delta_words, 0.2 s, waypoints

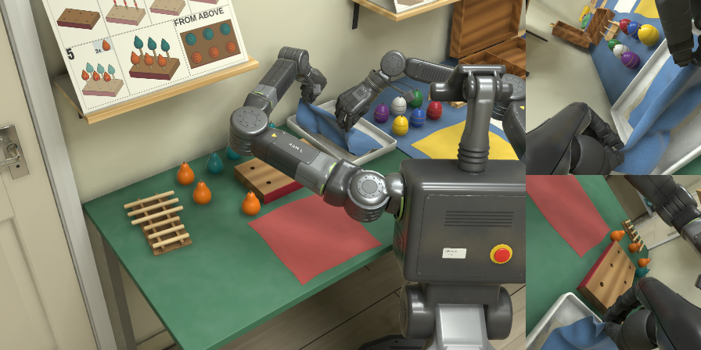R 246 968 1440, -17 96 24, -82 0 -57, 0, tips 15 43 123, 22 52 126, 6 51 125, -13 47 122, -27 49 109. L 141 970 1590, -19 94 27, -82 0 -57, 0, tips 14 -37 124, 21 -50 125, 2 -48 125, -13 -47 122, -28 -49 110. Base. Camera 1083, 0 62 78, 100 0 0

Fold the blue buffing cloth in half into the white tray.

R right 0 tipaway 0t505532482i497478489m500490495r500500500l500500500 L right 0 tipaway 0t506461480i497523489m503510495r500501500l500500500 B500500500
